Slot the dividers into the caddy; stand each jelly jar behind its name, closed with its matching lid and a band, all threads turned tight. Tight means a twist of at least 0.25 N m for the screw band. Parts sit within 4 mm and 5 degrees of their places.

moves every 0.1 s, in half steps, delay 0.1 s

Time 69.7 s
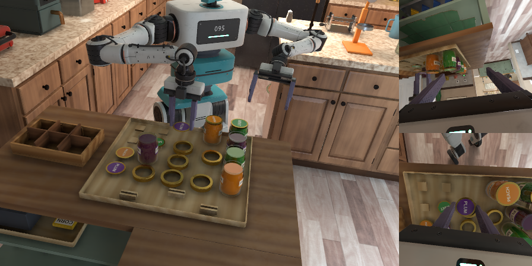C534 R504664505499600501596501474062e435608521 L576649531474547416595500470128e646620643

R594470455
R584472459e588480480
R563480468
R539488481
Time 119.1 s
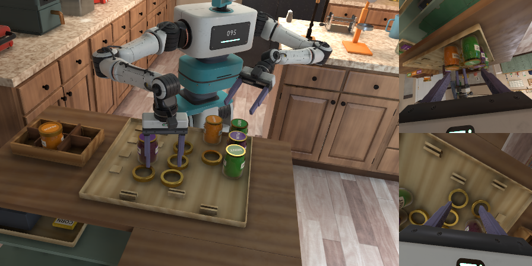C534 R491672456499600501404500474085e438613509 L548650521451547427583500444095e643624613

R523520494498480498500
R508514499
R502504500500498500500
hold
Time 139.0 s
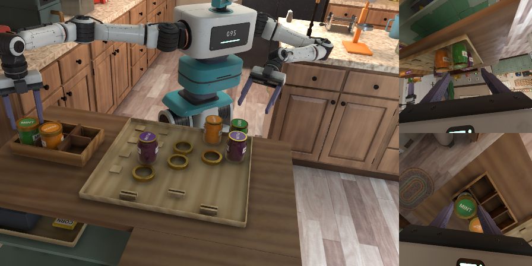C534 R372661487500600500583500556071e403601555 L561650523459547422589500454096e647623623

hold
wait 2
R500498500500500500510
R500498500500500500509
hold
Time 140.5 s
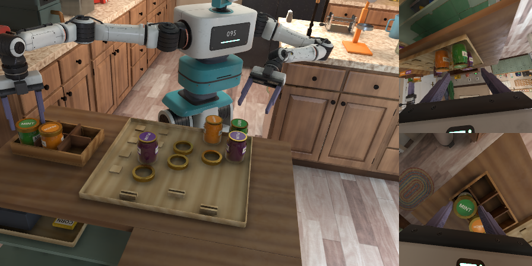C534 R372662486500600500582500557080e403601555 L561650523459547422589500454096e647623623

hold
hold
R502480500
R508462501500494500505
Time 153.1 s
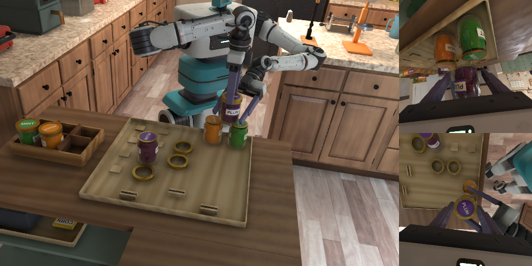C534 R539635509500600500526500597071e467588501 L536652505451547427583500444096e632625596

hold
hold
hold
L500500500500502500468
hold
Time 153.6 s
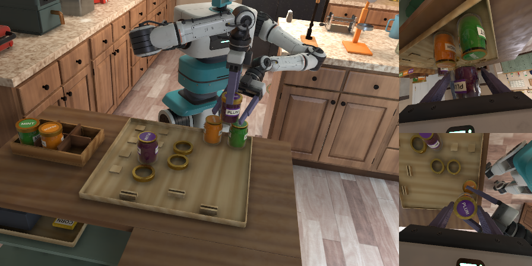C534 R539635509500600500526500597071e467588501 L536652505451547427583500444096e632625596

hold
L500500502
hold
hold
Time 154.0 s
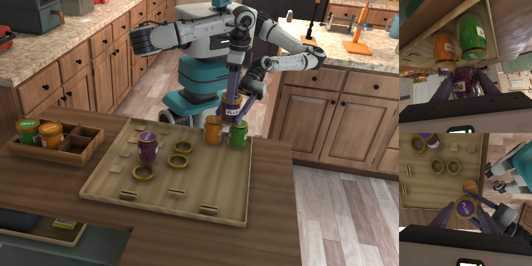C534 R539635509500600500526500597071e467588501 L537652505451547427583500444067e632625597

R500498498500502500500 L500500502500500500496
R500498498500514500500
R500498498500532500500
R500496500498558500500
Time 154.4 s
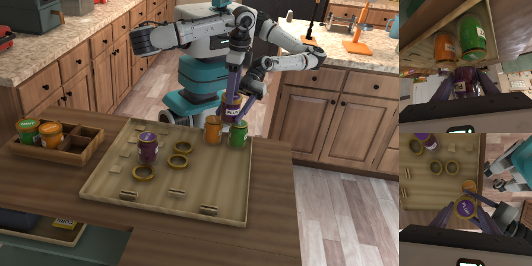C534 R539635509500600501537499593071e467588501 L537652505451547427583500444067e632625597

R500496500498580500500
R500498500498590500500e495484505
R498498498500592500500
R498498498500594500500
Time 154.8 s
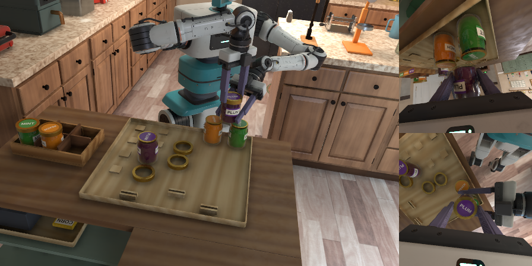C534 R539635509500600501586500551071e466585502 L537652505450547427583500444067e632625597

R500498498498594500500
R500498498498588500500e497486505
R500496498498578500500
R498496498500564500500
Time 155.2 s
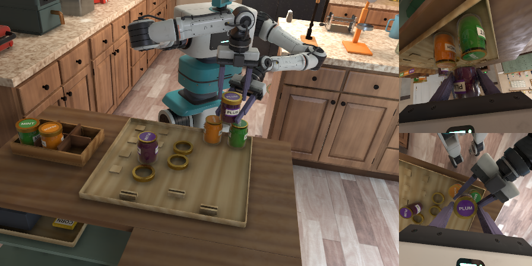C534 R539635509500600500599500488071e466583502 L536652505450547427583500444068e632625596

R498498498500552500500
R500498498498538500500e499488504 L502500500500498500500
R500496500500524502500
R500496502500514500500
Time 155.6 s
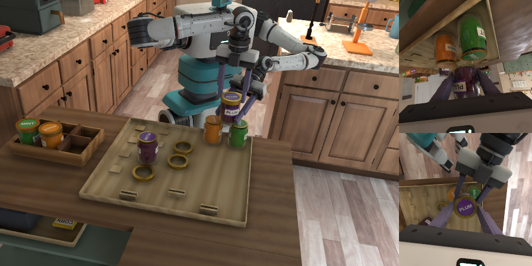C534 R539635509500600500592500461072e465582503 L536652505449547428582500443067e632624597

R500498500500508500500
hold
hold
L500498500500496500504
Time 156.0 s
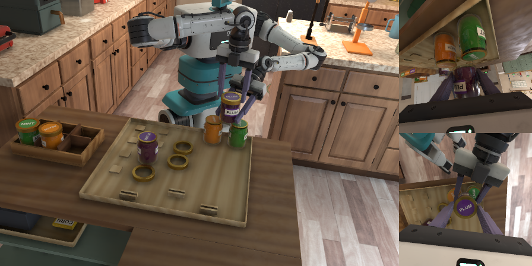C534 R539635509500600500591500459071e465582503 L536652505450547428582500443067e632624597

hold
R500498500500506500500
R500498500500518500500
R500498500500536500500
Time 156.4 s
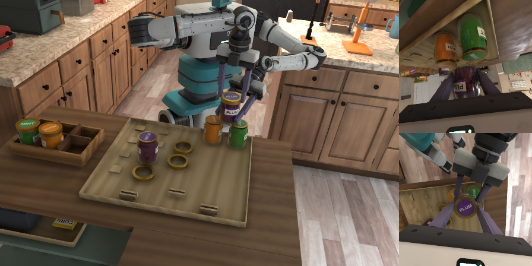C534 R539635509500600500589500455071e465581503 L536652505450547428582500443067e632624597

R500498502500558500500
R502498502500574500500
R502498500500572498500
R500500498500558498500e493490505
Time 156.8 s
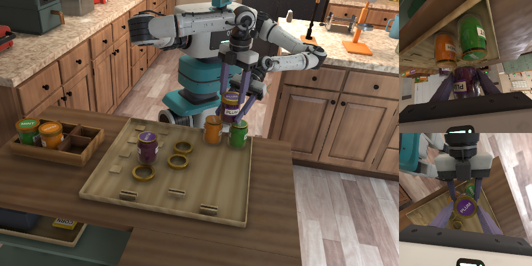C534 R539635509499600500561501420072e466580503 L536652505450547428582501443067e632624597

R500500500500540498500
R500498500500526500500
R500500500500514500500 L502498500498498500500
hold
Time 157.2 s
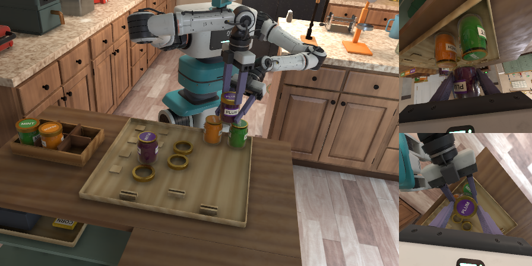C534 R539635509500600500544500410071e465579504 L536652505449547428582500443067e632624597

L502498500
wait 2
R498498500500504500490
L502496500
R500500500 L502496502
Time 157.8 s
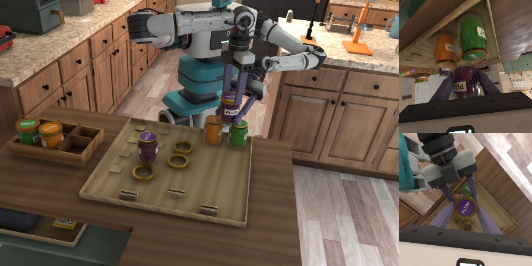C534 R539635509500600500544500410071e465579504 L536652505449547428582500443067e632624597

R500500500
hold
L502496500
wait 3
L502496502500496500528
L505496503
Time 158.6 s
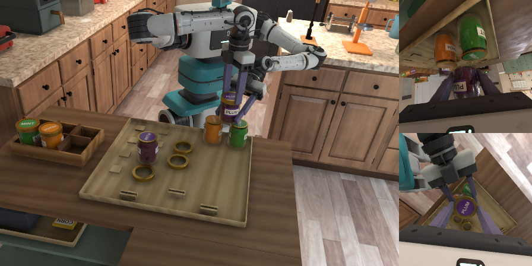C534 R539635509500600500544500410071e465579504 L536652505449547428582500443067e632624597

hold
hold
hold
hold
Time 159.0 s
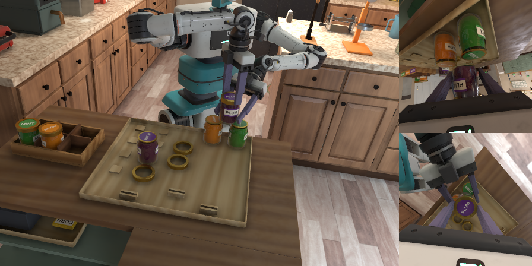C534 R539635509500600500542500409071e465579504 L537651505450547427582500443095e632624597

hold
hold
hold
hold
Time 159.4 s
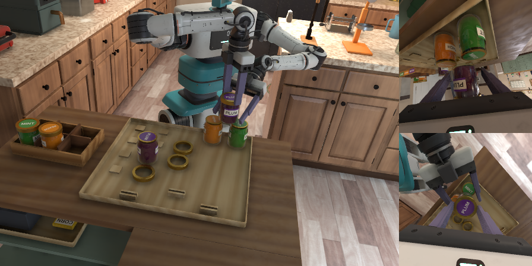C534 R539635509500600500543500410071e465579504 L537651505451547427583500444095e632625597

R500496500498498500500
L498504500
hold
hold
hold
